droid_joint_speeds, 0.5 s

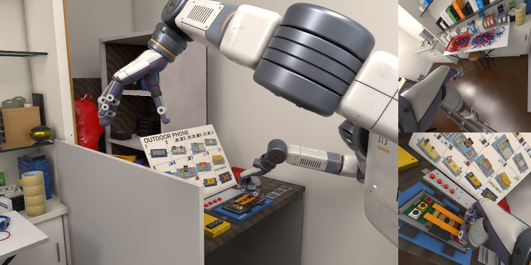R joints -46 40 52 119 39 -68 33, 293 -607 843, 1 0 -100, 72 -69 1, 1, tips 18 35 107, 19 57 109, 6 43 66, -9 40 58, -21 40 53. L joints 116 -2 -85 60 -102 89 -118, 619 -94 1225, 0 0 -100, -100 0 0, 96, tips 15 12 123, 21 -106 124, 4 -106 125, -13 -107 122, -28 -104 102. Torso joints 673. Base. Camera 498 531 1311, -1 -98 -18, -100 1 -1

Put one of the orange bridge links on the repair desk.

[-0.01, 0.03, 0.08, 0.03, 0.06, -0.07, -0.01, 1.00, 0.000, 0.000, 0.000, 0.000, 0.000, 0.000, 0.000, 0.002, -0.003, 0.000, 0.000, 0.000, 0.000, 0.000, 0.000, 0.00, 0.00, 0.00, -0.01, 0.00, 0.00, 0.00, 0.00, 0.000, 0.000, 0.000, 0.000, 0.000, 0.000, 0.000, 0.000, 0.000, 0.000, 0.000, 0.000, 0.000, 0.000, 0.000, 0.000, 0.000, 0.000, 0.000]
